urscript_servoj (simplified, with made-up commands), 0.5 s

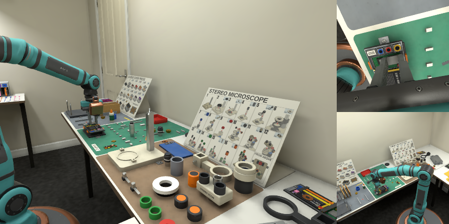R joints 13 -8 122 0 67 120, 531 -109 832, -1 1 -100, 73 -68 -1, 22. Base. Camera -507 -795 1182, 94 22 -24, 23 -97 0
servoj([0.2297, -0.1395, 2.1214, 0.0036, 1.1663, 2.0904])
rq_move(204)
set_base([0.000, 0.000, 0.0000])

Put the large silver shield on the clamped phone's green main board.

servoj([0.2294, -0.1350, 2.1261, 0.0036, 1.1574, 2.0908])
rq_move(169)
set_base([0.000, 0.000, 0.0003])
